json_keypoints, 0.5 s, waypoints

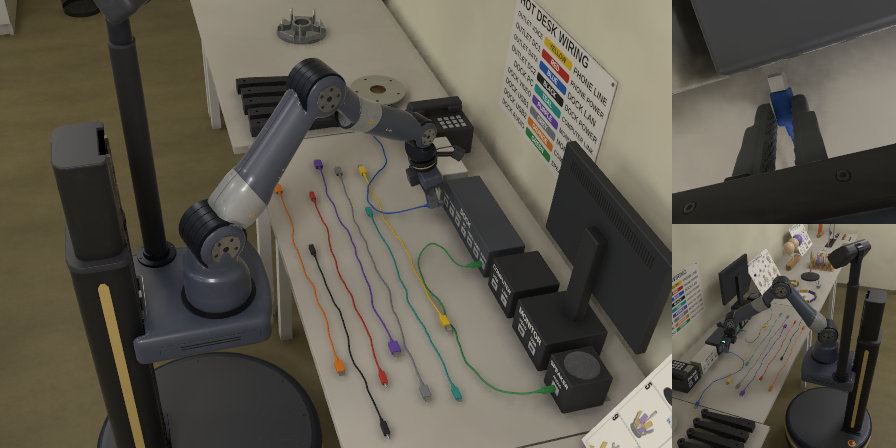R 617 165 43, 26 0 -97, -1 -100 -1, 15. Base. Camera -40 -1261 1280, 21 73 -65, 97 -26 2
{"arm": {"points": [585.8, 164.3, 158.5, 616.9, 182.3, 42.6, 616.7, 147.2, 42.4]}, "base": [0.0, 0.0, 0.000]}

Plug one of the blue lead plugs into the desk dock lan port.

{"arm": {"points": [592.7, 164.4, 157.7, 624.4, 174.9, 42.0, 624.5, 154.7, 42.0]}, "base": [0.0, 0.2, 0.000]}
